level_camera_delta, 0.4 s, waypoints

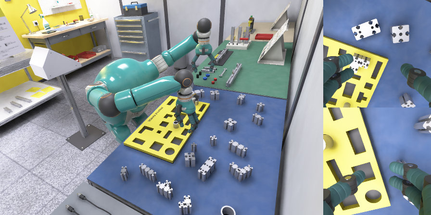R 53 553 676, 1 100 1, 72 0 -70, 33, tips 0 -26 146, 12 25 147, -12 25 147. L 193 445 1046, -1 100 0, 98 1 -22, 67, tips 0 43 145, 12 -41 147, -12 -41 147. Base. Camera 655, -6 55 84, 99 11 0

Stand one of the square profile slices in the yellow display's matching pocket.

R523526446499515500501t500501500i500500500m500500500 L500500500500500500501t500501500i500500500m500499500
